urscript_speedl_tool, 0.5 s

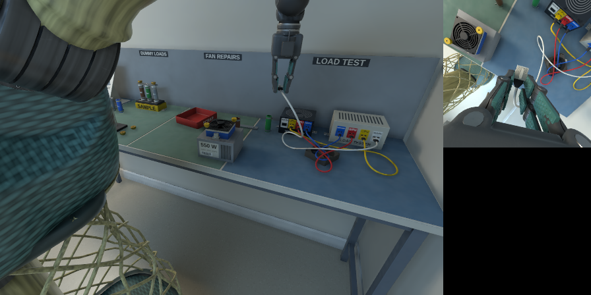R 186 177 694, -1 100 0, 99 1 -13, 21. Base. Camera 1318, -1 50 86, 100 2 0

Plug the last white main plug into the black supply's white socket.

speedl(in_tool([0.091, 0.041, 0.215, -0.01, 0.00, 0.47]), a=5)
rq_move(227)
set_base([0.000, 0.000, 0.002])
